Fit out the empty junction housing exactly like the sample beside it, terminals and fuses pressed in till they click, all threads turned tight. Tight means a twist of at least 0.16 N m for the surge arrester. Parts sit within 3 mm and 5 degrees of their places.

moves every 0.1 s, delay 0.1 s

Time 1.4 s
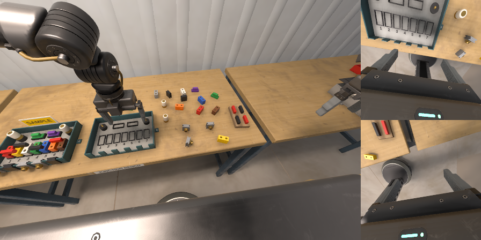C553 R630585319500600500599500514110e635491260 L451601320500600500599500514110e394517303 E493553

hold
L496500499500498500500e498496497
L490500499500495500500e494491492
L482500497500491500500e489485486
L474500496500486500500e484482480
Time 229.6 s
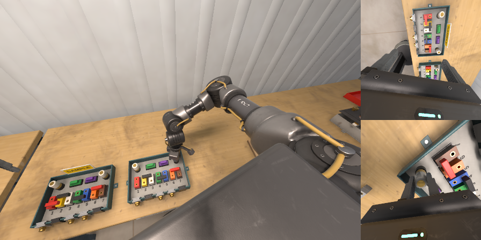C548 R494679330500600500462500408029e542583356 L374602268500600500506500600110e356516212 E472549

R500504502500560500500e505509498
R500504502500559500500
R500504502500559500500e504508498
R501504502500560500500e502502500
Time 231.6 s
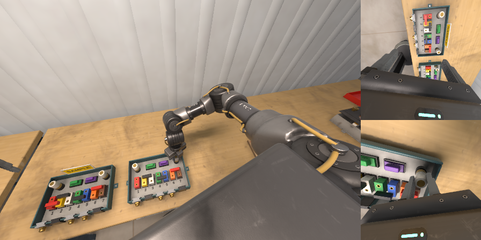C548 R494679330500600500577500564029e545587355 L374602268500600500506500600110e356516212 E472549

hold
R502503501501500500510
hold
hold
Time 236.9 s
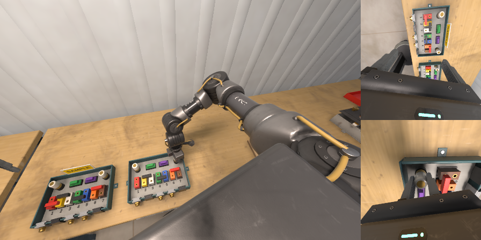C549 R494680329500600500525500403029e538578356 L374602268500600500506500600110e356516212 E472549

R500500500500561500500e507509499
R500500500500562501500
R500500500500562501500
R500499500500561500500
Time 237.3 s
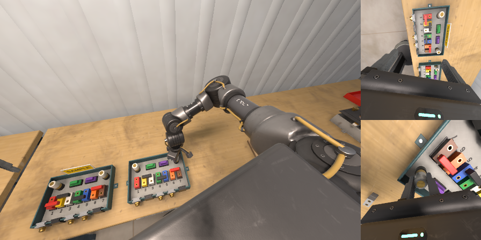C549 R494680329500600500445500417029e541583355 L374602268500600500506500600110e356516212 E472549

R500499500500560500500e505509498
R500499500500561501500
R500499500500561500500
R500499500500562500500e502503499
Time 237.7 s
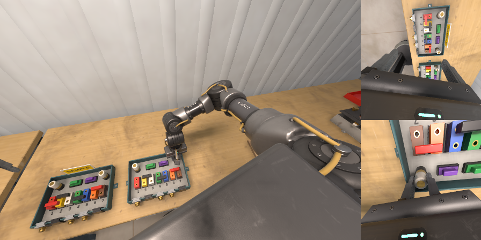C549 R494680329500600500401500483029e543586354 L374602268500600500506500600110e356516212 E472549

R500499500501561500500e499495502
R500499500501560500500
R500499500500561500500e501500500
R500499500501562500500e500498501
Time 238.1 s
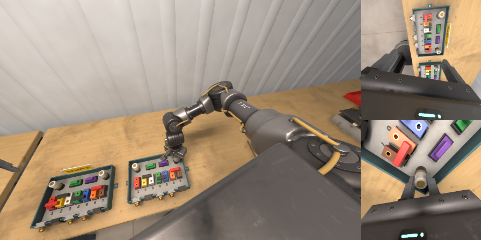C549 R494680329500600500421500562029e544586354 L374602268500600500506500600110e356516212 E472549

R500499500501561500500
R500499500500561500500e500500500
R500499500500561500500e498497501
R501499500500560500500
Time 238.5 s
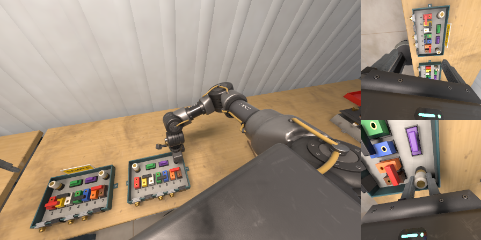C549 R494680329500600500493500600029e543586355 L374602268500600500506500600110e356516212 E472549

R501499500500561500500
R500499500500562500500e503506498
R500499500500549500500
R500499500500527500500
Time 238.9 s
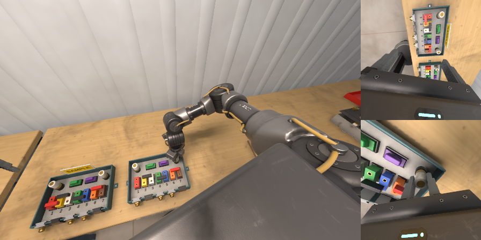C549 R494680329500600500568500574029e545588354 L374602268500600500506500600110e356516212 E472549

hold
hold
hold
R500499500500500500510
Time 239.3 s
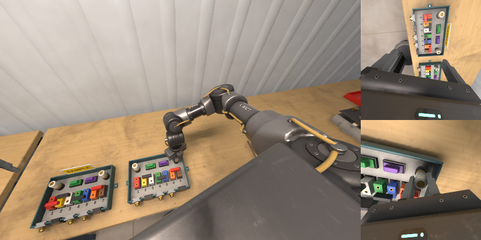C549 R494680329500600500577500563029e545589354 L374602268500600500506500600110e356516212 E472549

R500499500500500500509
hold
hold
R501500500500487500500
R501500500500465500500
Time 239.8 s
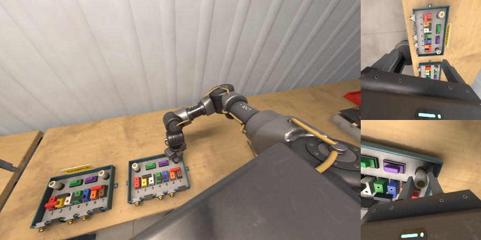C549 R494680329500600500577500564038e545588354 L374602268500600500506500600110e356516212 E472549

R500500500500447500500
R500500499500441500500
R500500499500440499500e493489503
R500500500500439500500
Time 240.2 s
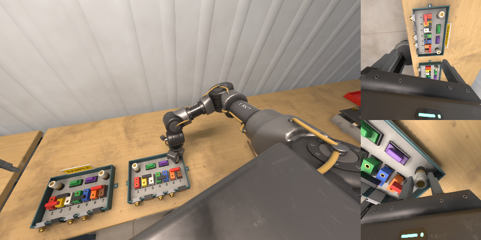C549 R494680329500600500519500598038e543586355 L374602268500600500506500600110e356516212 E472549

R500499501500439500500
R501500500500439500500
R501499500501438500500e492489502
R500500500500439500500
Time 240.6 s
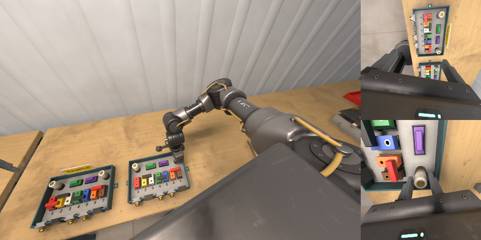C549 R494680329500600500440500580038e541582356 L374602268500600500506500600110e356516212 E472549

R500500500500439500500
R500500500500439500500e492488502
R500500499500439500500
R500499500500440500500
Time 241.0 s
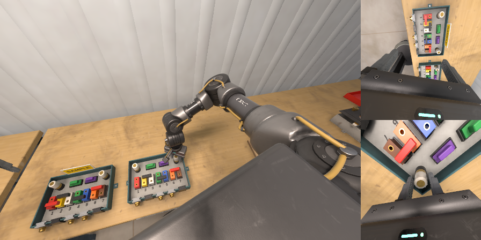C549 R494680330500600500400500510038e538577356 L374602268500600500506500600110e356516212 E472549

R500499500500439500500
R500499500500438500500e490488500
R500500500500439500500
R500500500500439500500e496495500
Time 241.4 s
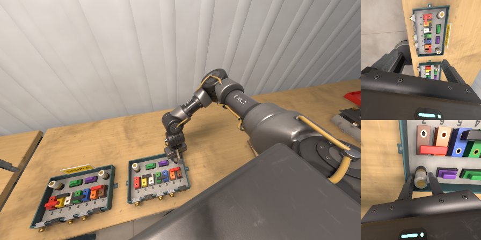C549 R494680329500600500425500434038e534573356 L374602268500600500506500600110e356516212 E472549

R500500500500439500500
R500500500500439500500
R500500500500438500500e501501500
R501500500500439500500
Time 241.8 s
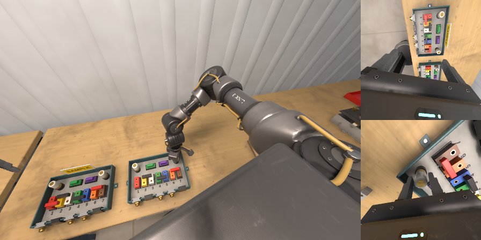C549 R494680329500600500499500400038e533572356 L374602268500600500506500600110e356516212 E472549

R501500500500440500500e504504500
R500499500500440500500
R500500500500439500500e499499500
R500500500500439500500e501501500
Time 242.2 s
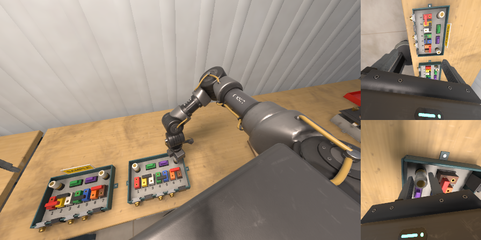C549 R494680329500600500573500431038e534572356 L374602268500600500506500600110e356516212 E472549

R500500500500439500500
R500500500500439500500
R500500500500451500500
R501500500500474500500
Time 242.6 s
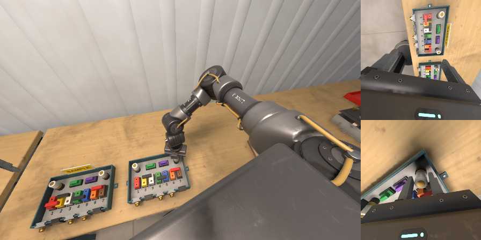C549 R494680329500600500600500506038e533570356 L374602268500600500506500600110e356516212 E472549

R500500500500492500500
hold
R500500500500500500462
hold
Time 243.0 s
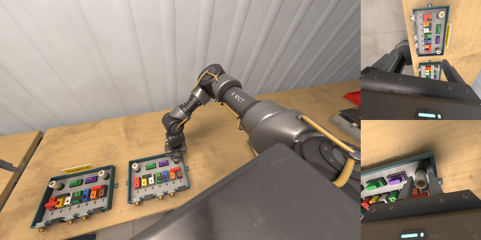C549 R494680329500600500598500520038e532570357 L374602268500600500506500600110e356516212 E472549

hold
hold
R500499500500512500500
R500499500500534500500
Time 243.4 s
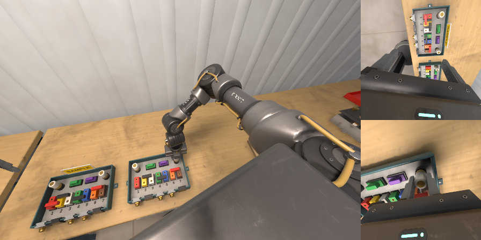C549 R494680329500600500598500519029e533570357 L374602268500600500506500600110e356516212 E472549

R500499500500553500500
R500499500500561500500
R500499500500561500500
R500499500500561500500
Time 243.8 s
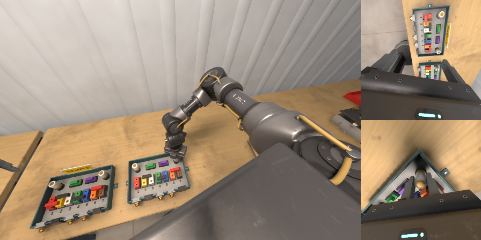C549 R494680329500600500588500453029e536575356 L374602268500600500506500600110e356516212 E472549

R500499500500561500500
R500499500500561500500
R500499500500561500500e506508499
R500499500500561500500
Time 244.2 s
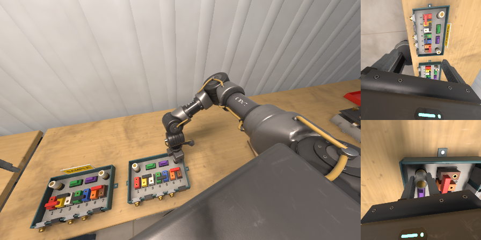C549 R494680329500600500525500403029e539579356 L374602268500600500506500600110e356516212 E472549

R500499500500562500500
R500499500500561501500
R500499500500560501500
R500499500500561500500e505509498
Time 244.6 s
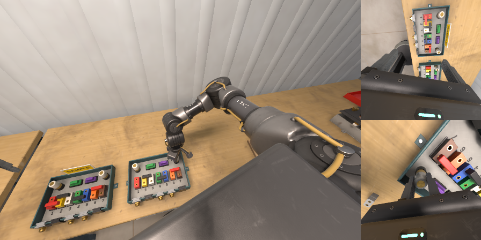C549 R494680329500600500445500416029e542584355 L374602268500600500506500600110e356516212 E472549

R500499501500561500500
R500499501500562500500
R500499501500561500500e502503499
R500499501501562500500e499497501
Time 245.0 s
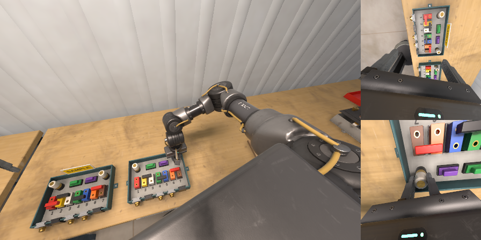C549 R494680329500600500401500484029e544587354 L374602268500600500506500600110e356516212 E472549

R500499501501561500500
R500499501500561500500e502499501
R500499501501561500500e500496502
R501499501501561500500
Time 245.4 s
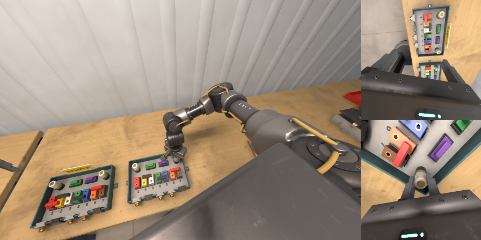C549 R494680329500600500421500562029e543586355 L374602268500600500506500600110e356516212 E472549

R501499501501561500500e499499500
R501499501501561500500e498496501
R501499500500561500500
R501499500500561500500e500500500
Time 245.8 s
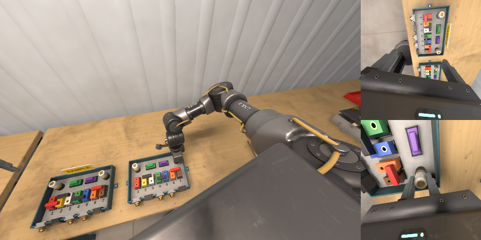C549 R494680329500600500492500600029e544586355 L374602268500600500506500600110e356516212 E472549

R501499500500562500500e498497501
R501498500500561500500
R501498500500548500500
R501498500500527500500
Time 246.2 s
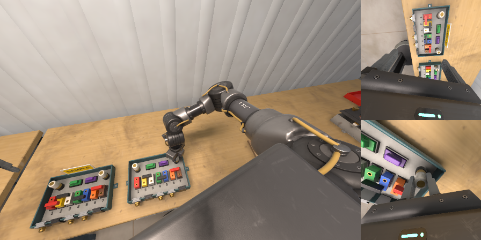C549 R494680329500600500568500574029e544587354 L374602268500600500506500600110e356516212 E472549

hold
hold
hold
R501498500500499500510
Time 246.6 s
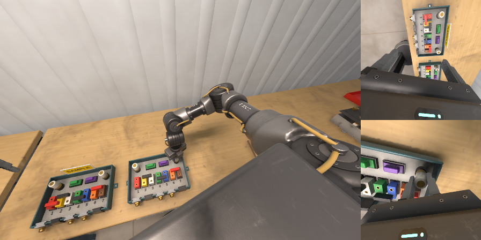C549 R494680329500600500578500563029e545587354 L374602268500600500506500600110e356516212 E472549

hold
hold
R500499499
R500501499500489500500
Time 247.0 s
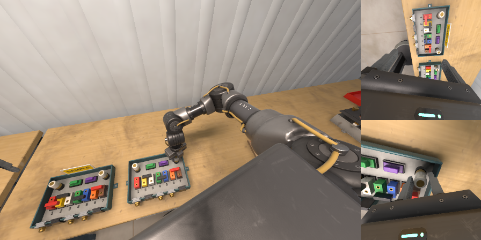C549 R494680330500600500577500563039e544587354 L374602268500600500506500600110e356516212 E472549

R500501499500470499500e495493502
R500500500500454499500
R500499500500448500500
R500499500500446500500
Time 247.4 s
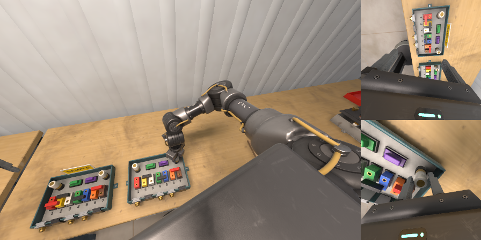C549 R494680329500600500536500593039e543585355 L374602268500600500506500600110e356516212 E472549

R501500500500446500500e495491502
R500500500500446500500
R500500500500447500500
R499500499500446500500e493490502
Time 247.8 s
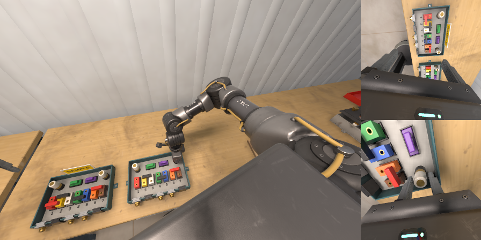C549 R494680329500600500464500593039e541582356 L374602268500600500506500600110e356516212 E472549

R499499500500446500500
R500499500500446500500
R501500500500447500500
R501500500500446500500e493489501
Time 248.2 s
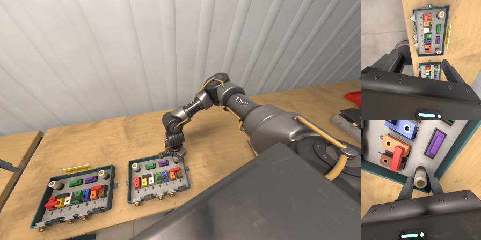C549 R494680329500600500411500546039e538578356 L374602268500600500506500600110e356516212 E472549

R500500500500447500500
R500499500500458500500
R500500500500477500500
R500500500
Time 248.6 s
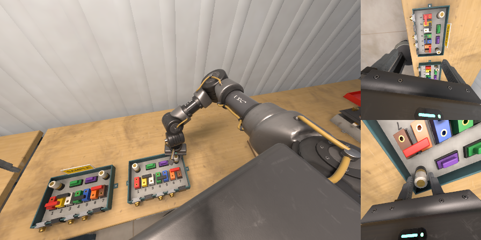C549 R494680329500600500400500491039e536575357 L374602268500600500506500600110e356516212 E472549

hold
R501500500500500500461
hold
hold
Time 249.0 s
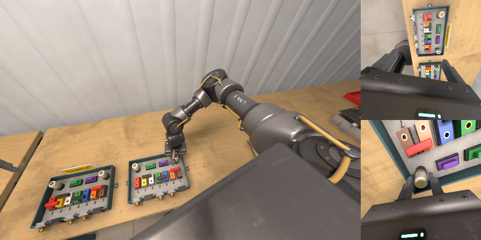C549 R494680329500600500400500490037e536575356 L374602268500600500506500600110e356516212 E472549

hold
hold
hold
R500500500500511500500
R500500500500531500500
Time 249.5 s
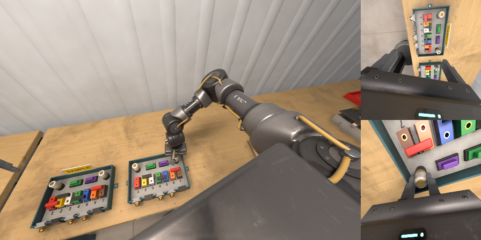C549 R494680329500600500400500491029e536575356 L374602268500600500506500600110e356516212 E472549

R500500500500546500500e506507500
R500500500500552500500
R500500500500553500500
R500500500500553500500e506508499
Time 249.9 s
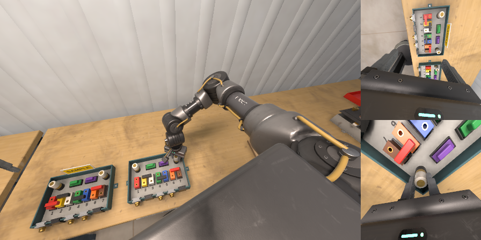C549 R494680329500600500413500550029e539578356 L374602268500600500506500600110e356516212 E472549

R500500500500553500500
R500500500500553500500
R500499500500554500500
R500499500500554500500e505507499
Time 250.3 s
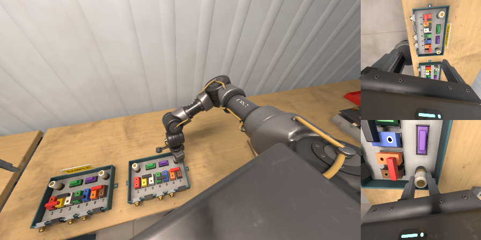C549 R494680329500600500468500595029e541582355 L374602268500600500506500600110e356516212 E472549

R500499500500554500500
R500499500500554500500
R500499500500554500500
R500499500500554500500e504507498
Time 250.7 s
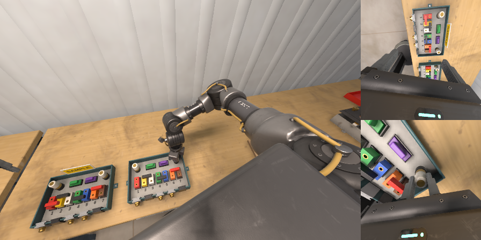C549 R494680329500600500539500592029e543586355 L374602268500600500506500600110e356516212 E472549

R500499500500543500500
R500499500500525500500
hold
hold
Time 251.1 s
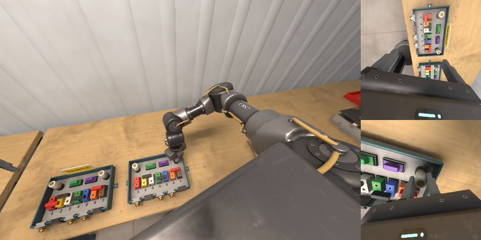C549 R494680329500600500576500565029e544587354 L374602268500600500506500600110e356516212 E472549

hold
R500500500500503500510
hold
hold
hold
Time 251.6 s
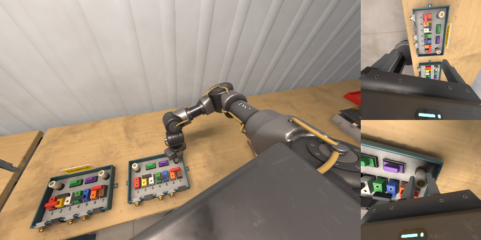C549 R494680329500600500577500564038e544587354 L374602268500600500506500600110e356516212 E472549

hold
hold
R501494500
R502483500e500485505
